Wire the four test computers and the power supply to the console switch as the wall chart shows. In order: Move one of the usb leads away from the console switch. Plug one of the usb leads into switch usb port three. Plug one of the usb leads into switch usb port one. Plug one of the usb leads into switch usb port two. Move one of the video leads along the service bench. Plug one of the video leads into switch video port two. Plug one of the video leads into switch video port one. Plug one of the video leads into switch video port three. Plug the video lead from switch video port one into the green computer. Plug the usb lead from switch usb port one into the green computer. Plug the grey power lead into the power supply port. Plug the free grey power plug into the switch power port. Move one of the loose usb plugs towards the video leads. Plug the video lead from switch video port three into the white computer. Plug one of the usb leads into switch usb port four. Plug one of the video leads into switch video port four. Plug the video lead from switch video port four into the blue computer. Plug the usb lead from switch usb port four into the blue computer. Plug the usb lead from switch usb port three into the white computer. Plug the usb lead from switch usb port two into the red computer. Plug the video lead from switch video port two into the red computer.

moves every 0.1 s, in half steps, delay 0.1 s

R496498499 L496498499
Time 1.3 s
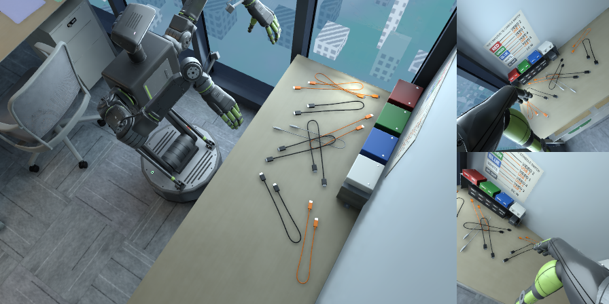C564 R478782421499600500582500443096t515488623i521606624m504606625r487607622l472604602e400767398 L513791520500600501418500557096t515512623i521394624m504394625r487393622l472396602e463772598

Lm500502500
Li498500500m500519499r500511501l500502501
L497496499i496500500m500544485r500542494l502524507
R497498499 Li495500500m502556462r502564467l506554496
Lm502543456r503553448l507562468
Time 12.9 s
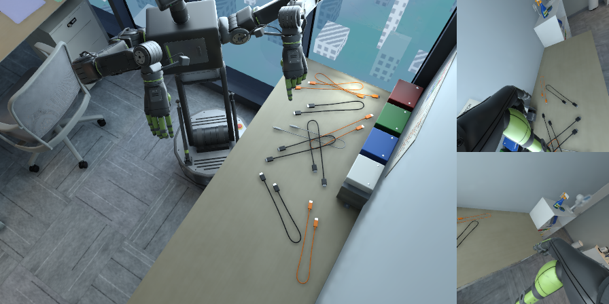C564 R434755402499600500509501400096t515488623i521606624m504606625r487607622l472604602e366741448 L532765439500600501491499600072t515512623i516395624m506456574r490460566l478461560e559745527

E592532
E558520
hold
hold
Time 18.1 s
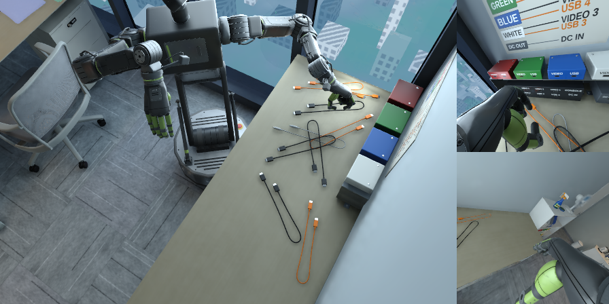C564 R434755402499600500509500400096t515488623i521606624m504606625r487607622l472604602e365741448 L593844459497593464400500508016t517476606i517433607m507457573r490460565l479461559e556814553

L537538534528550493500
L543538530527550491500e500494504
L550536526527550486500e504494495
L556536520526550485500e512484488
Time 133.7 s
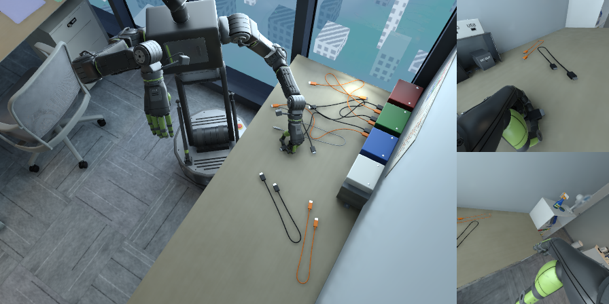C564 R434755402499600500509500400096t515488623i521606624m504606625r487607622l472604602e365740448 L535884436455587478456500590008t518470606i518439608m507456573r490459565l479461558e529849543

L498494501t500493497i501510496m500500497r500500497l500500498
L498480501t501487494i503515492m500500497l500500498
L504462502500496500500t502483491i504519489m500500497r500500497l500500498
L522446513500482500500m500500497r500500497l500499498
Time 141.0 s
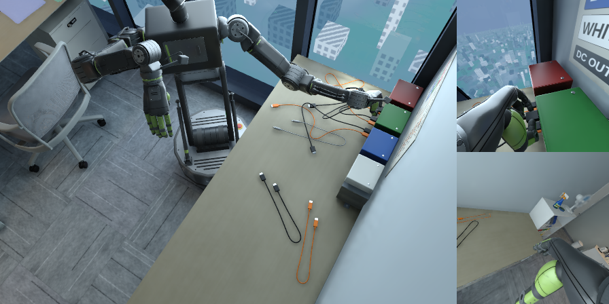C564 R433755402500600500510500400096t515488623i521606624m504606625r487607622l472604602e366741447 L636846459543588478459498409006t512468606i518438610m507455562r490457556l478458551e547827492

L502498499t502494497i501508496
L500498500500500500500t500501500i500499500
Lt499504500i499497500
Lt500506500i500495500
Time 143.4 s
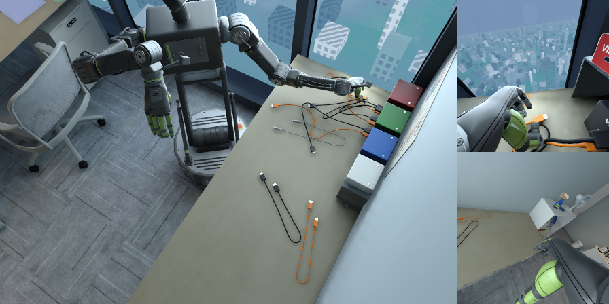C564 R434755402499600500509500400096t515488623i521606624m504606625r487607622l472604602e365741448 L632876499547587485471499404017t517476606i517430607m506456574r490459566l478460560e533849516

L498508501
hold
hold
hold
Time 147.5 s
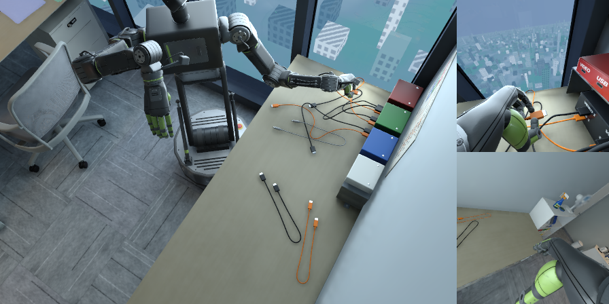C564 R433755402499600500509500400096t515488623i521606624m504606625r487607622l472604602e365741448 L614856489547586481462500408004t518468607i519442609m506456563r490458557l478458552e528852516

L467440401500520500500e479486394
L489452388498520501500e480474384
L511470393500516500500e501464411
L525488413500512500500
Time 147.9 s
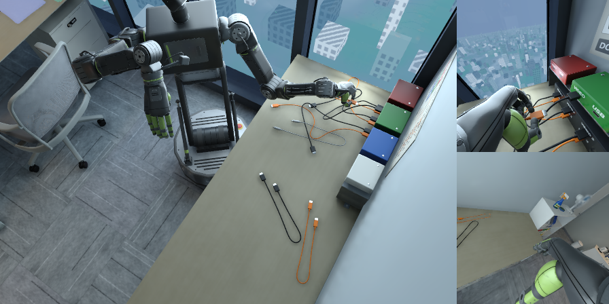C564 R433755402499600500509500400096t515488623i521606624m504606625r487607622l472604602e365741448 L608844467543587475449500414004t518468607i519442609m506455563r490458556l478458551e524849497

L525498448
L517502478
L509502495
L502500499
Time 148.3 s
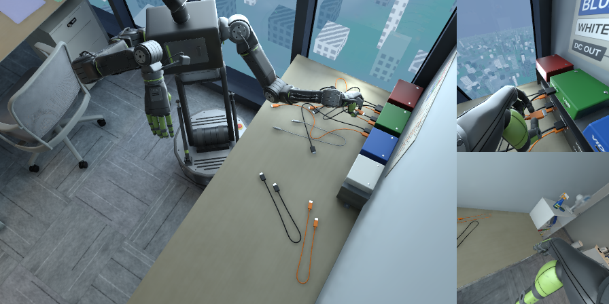C564 R434755402499600500509500400096t515488623i521606624m504606625r487607622l472604602e365740448 L613845457542587474446500416004t518468607i519442609m506455563r490458556l478458551e527843489

hold
hold
hold
hold
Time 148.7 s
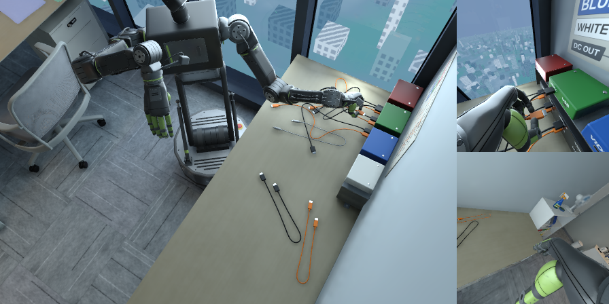C564 R433755402499600500509500400096t515488623i521606624m504606625r487607622l472604602e365740448 L614845456542587473446500416004t518468607i519442609m506455563r490458556l478458551e527843489

hold
L513500495500496500500
L525502487501492497500
L530502484501490497500
L530502484499492498500
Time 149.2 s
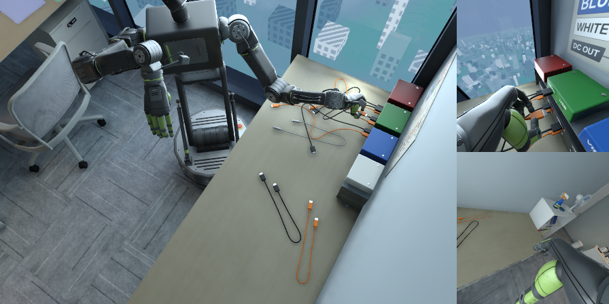C564 R434755402499600500509500400096t515488623i521606624m504606625r487607622l472604602e365740448 L617845455543586475449501414004t518468607i519442609m506455563r490458556l478458551e529841487

L525500487
L515498491500498500500
L510496494500498500500
L507494496
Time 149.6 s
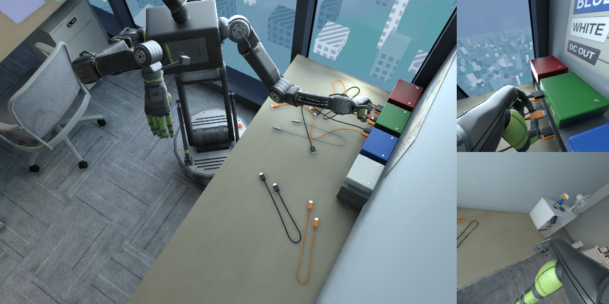C564 R434755402499600500509500400096t515488623i521606624m504606625r487607622l472604602e365740448 L623846452545586477452501412004t518468607i519442609m506455563r490458556l478458551e532836484

L503496498
hold
hold
L498496501
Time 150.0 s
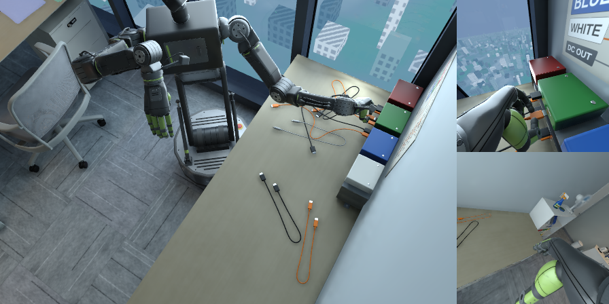C564 R434755402499600500509500400096t515488623i521606624m504606625r487607622l472604602e365740448 L624846451545586477453501412004t518468607i519442609m506455563r490458556l478458551e533835483

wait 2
L500496500499500498500
L501496497
L501496497
L502496499
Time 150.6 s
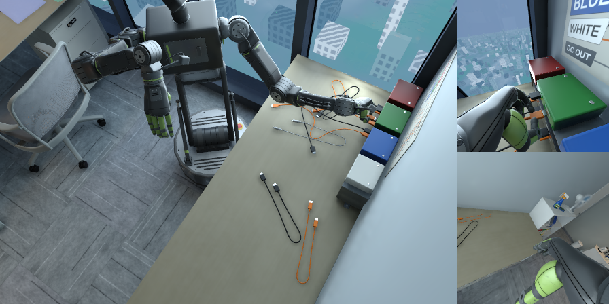C564 R434755402499600500509500400096t515488623i521606624m504606625r487607622l472604602e365740448 L625846450545586476453501412004t518468607i519442609m506455563r490458556l478458551e533835483

L504496500
L503496498
hold
hold
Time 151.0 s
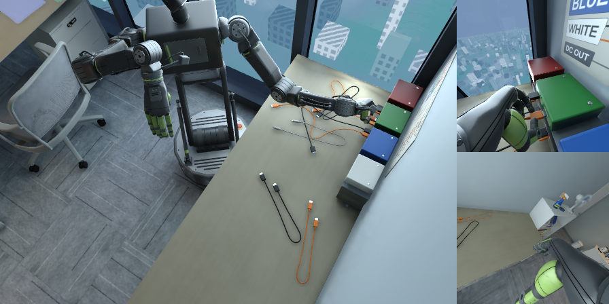C564 R433755402499600500509500400096t515488623i521606624m504606625r487607622l472604602e365740448 L625846450545586477453501412004t518468607i518442609m506455563r490458556l478458551e534834483

L502498499497498499500t503478486i505523483r499499500
L502496496497494499500t503475484i505525481
L504496495499492498500i506525480
L508496493499492498500t504475483
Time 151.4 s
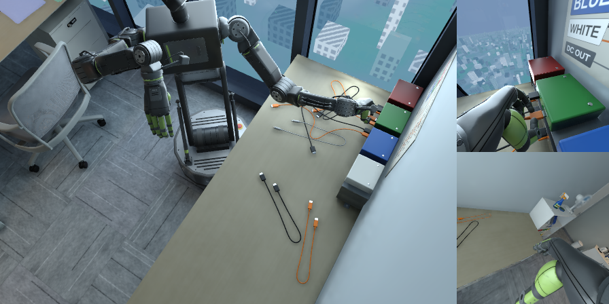C564 R433755402499600500510500400096t515488623i521606624m504606625r487607622l472604602e365740448 L625846450546586477455500411004t518467607i518441610m506455563r490457556l478458551e534833482

L510496489500490500500
L512496488500490500500
L513498490499492498500
L515498491499496498500
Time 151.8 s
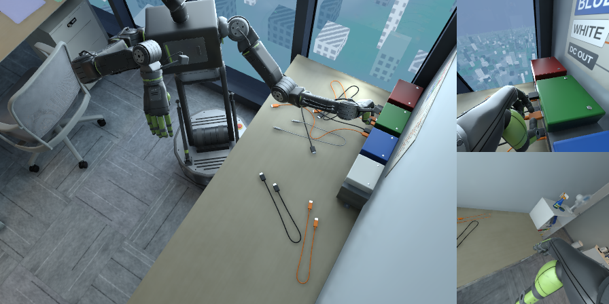C564 R433755402499600500509500400096t515488623i521606624m504606625r487607622l472604602e366740448 L626846449547586480461500408004t516467607i518441610m506455563r490457556l478458551e536829479

L515498491
L512498493
L509498492
hold
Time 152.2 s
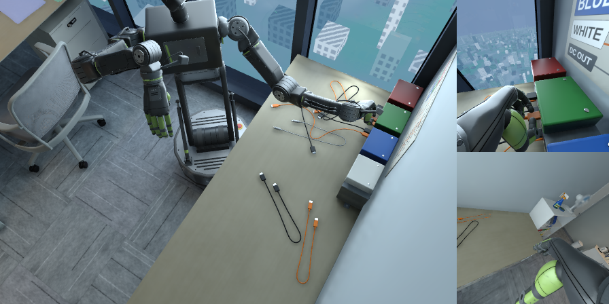C564 R433755402499600500510500400096t515488623i521606624m504606625r487607622l472604602e366740447 L628846448548586481463500407003t515466606i518440610m506455563r490457556l478458551e537827478

hold
L505500497t505482490i505522486
L502500499t502494497i502509496
Lt500501500i500499500
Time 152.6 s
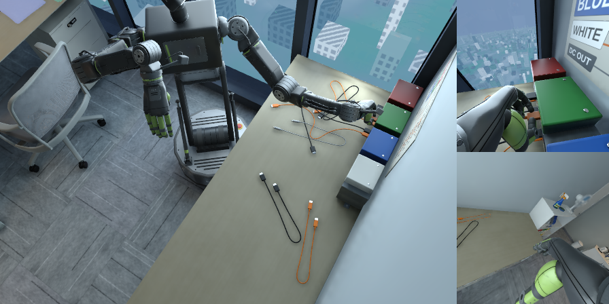C564 R433755402499600500510500400096t515488623i521606624m504606625r487607622l472604602e366740447 L628846448548586481463500407003t514465606i518440610m506455563r490457556l478458551e537827478

Lt500504500i500497500
Lt500506501i499495500
L494496501t501511501i499488498m500501505r500501502l501502503
L488486507t502507501i499489497m500502507r500502506l501503504
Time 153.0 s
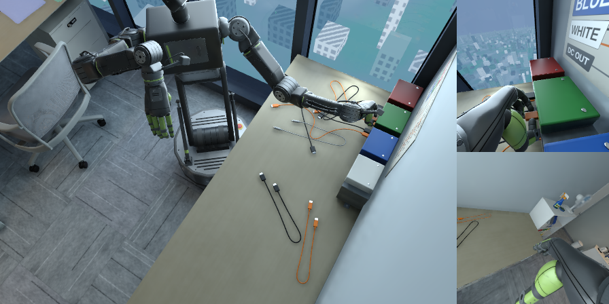C564 R434755402499600500509500400096t515488623i521606624m504606625r487607622l472604602e366740447 L629846447548585481463500407008t514469606i518437610m506455563r490457556l478458551e537827478

L482474513i499495498m500501509r500501504l500501504
L472458519t502501500i500501499m500500506r500501503l501502503
L461452525500502500500t501500500i500503500m500499504r500500502l501502503
L457464526501512502500l501501503
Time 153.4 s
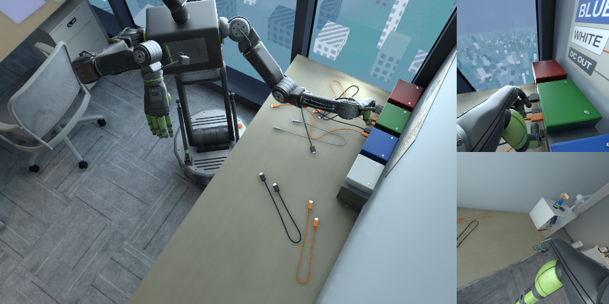C564 R433755402499600500509500400096t515488623i521606624m504606625r487607622l472604602e365740448 L625841449548585480463500407018t516476607i517428608m506457572r490459561l478460555e535829479

L459482522501526502500i500501500r500500502
L459496517500538500500m500500501r500500502
L458506516500546500500r500500502l500500501e475554552
L455512518500554500500r500500502l500500501e475554564
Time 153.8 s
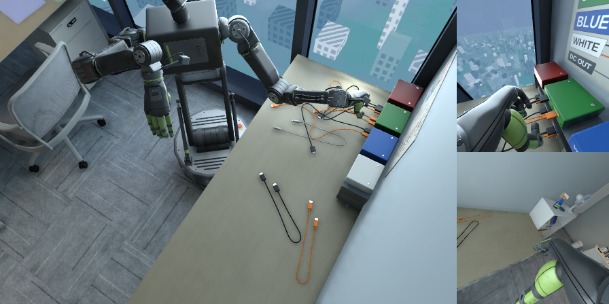C564 R434755402499600500509500400096t515488623i521606624m504606625r487607622l472604602e365740448 L616837453544586472447500415017t517476607i517430608m506456574r490459564l479461558e530839484

L455516518498560501500l500500501e473550567
L454518516499562503500e474544566
L457518514501560502500e481536565
L461520512500556500500e484528563
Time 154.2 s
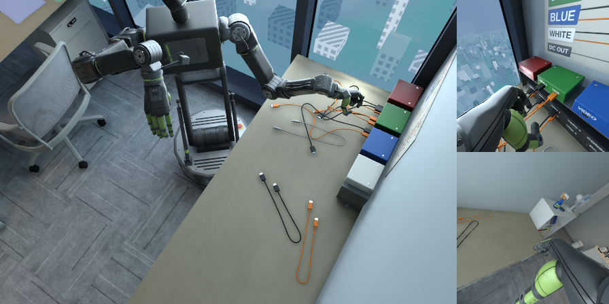C564 R434755402499600500509500400096t515488623i521606624m504606625r487607622l472604602e365740448 L606841456528586457416500445017t517476607i517430608m506456574r490459565l478461559e524850499

L463518513498554501500
L463518513498554501500
L463518513498554501500
L462516511498552501500
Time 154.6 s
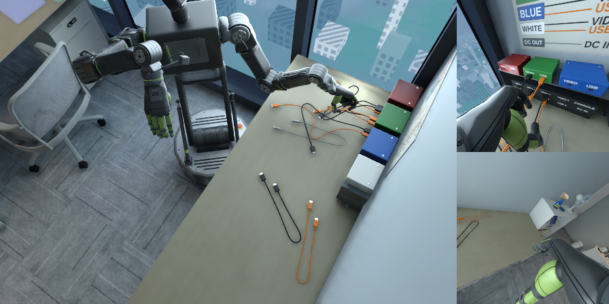C564 R434755402499600500509500400096t515488623i521606624m504606625r487607622l472604602e365740448 L597846458509586450401500484017t517476607i517430608m506456574r490459565l478461559e521855512

L462516511498552501500
L462518511498554501500
L462518511498556501500
L459520510501560502500
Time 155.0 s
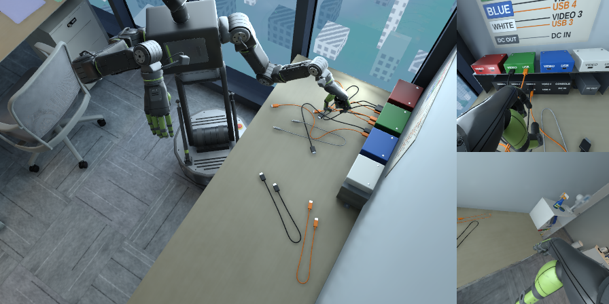C564 R434755402499600500509500400096t515488623i521606624m504606625r487607622l472604602e365741448 L589850460489586450403501523017t517476607i517430608m506456574r490459565l478461559e520856523

L458522511501562502500
L456524512498564501500
L452524512498566501500
L451524511498566501500
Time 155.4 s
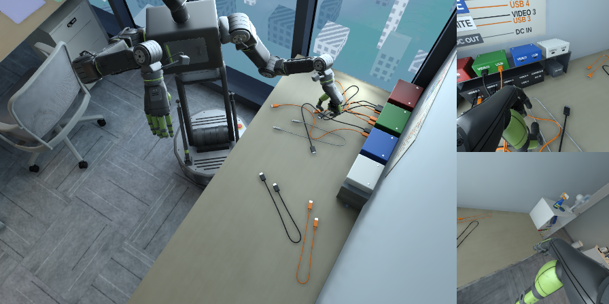C564 R434755402499600500509500400096t515488623i521606624m504606625r487607622l472604602e365741448 L579856462468586461423500564017t517476607i517430608m506456574r490459565l478461559e523854533

L452524510498568501500
L452526510500568500500
L453528511500566500500
L451532511500566500500
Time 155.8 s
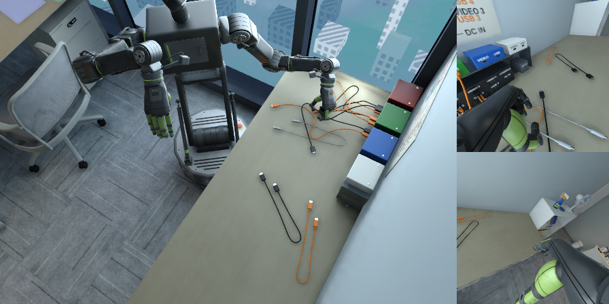C564 R434755402499600500509500400096t515488623i521606624m504606625r487607622l472604602e365741448 L568862465453587482464500593017t517476607i517430608m506456574r490459565l478461559e528851537

L451538511498568501500e533476508
L455548510500562500500e533474508
L461556512500554500500e534474510
L472548507500536500500e522484506
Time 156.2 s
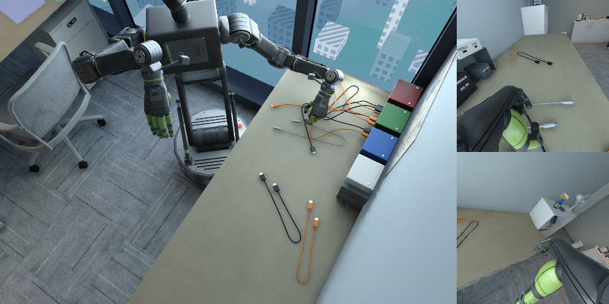C564 R434755402499600500509500400096t515488623i521606624m504606625r487607622l472604602e365740447 L559871468451587506513500599017t517476607i517430608m506456574r490459565l478461559e535846538

L487534505500516500500
L494518501
L497508502500502500500
hold
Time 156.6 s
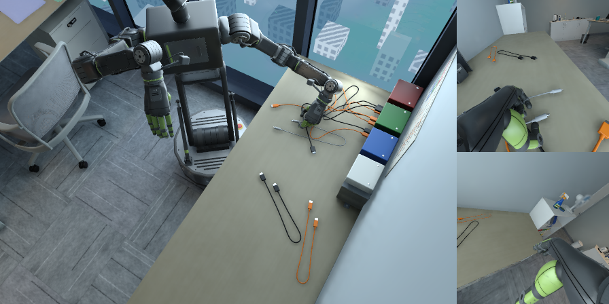C564 R434755402499600500509500400096t515488623i521606624m504606625r487607622l472604602e365741448 L555880469452587515529500596017t517476607i517430608m506456574r490459565l478461559e537845539

hold
hold
L489500504499494498500
L480504510499490498500
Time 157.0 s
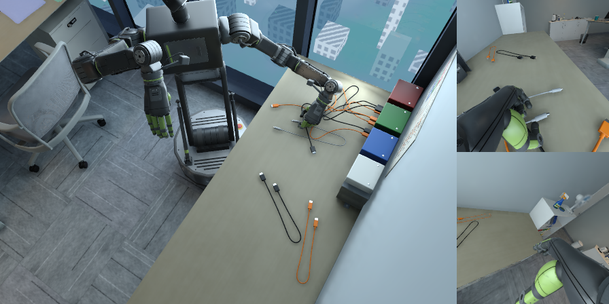C564 R434755402499600500509500400096t515488623i521606624m504606625r487607622l472604602e365741448 L555880469452587515530500595017t517476607i517430608m506456574r490459565l478461559e537845539

L481506511500492500500
L486508508500494500500
L495508503
L497510502
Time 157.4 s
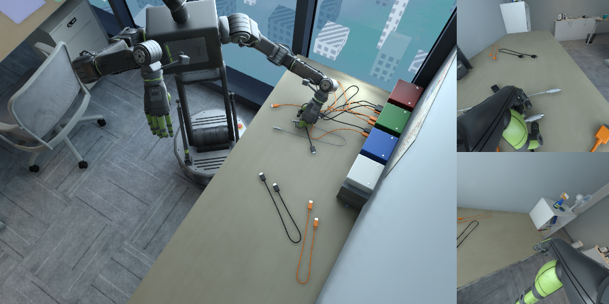C564 R433755402499600500509500400096t515488623i521606624m504606625r487607622l472604602e365741448 L551882470452587512524500597017t517476607i517430608m506456574r490459565l478461559e533847542

L498512501
L498514501
L499510503
L498506504
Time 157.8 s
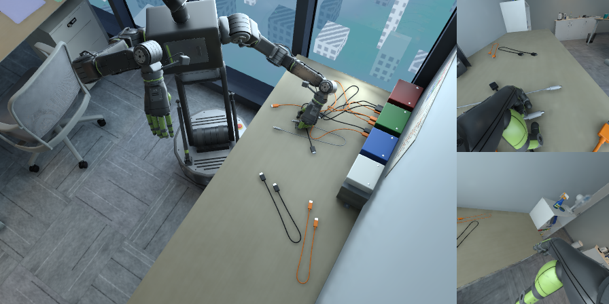C564 R434755402499600500510500400096t515488623i521606624m504606625r487607622l472604602e365741448 L552885470452587512524500597017t517476607i517430608m506456574r490459565l478461559e532847542

Lr500501501
hold
L498502501
hold
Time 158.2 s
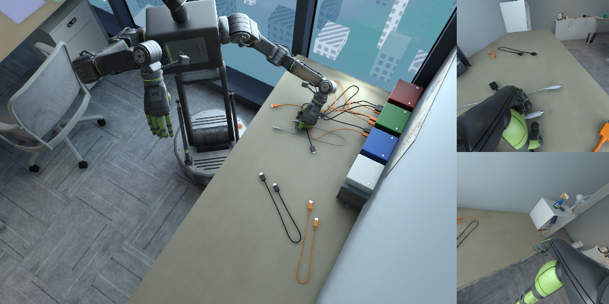C564 R433755402499600500509500400096t515488623i521606624m504606625r487607622l472604602e365741448 L552885470452587512524501597017t517475606i517430608m506456574r490460566l478461559e532847542

hold
hold
L497498502501502502500t501495500i501505500
L497496502
L497494502
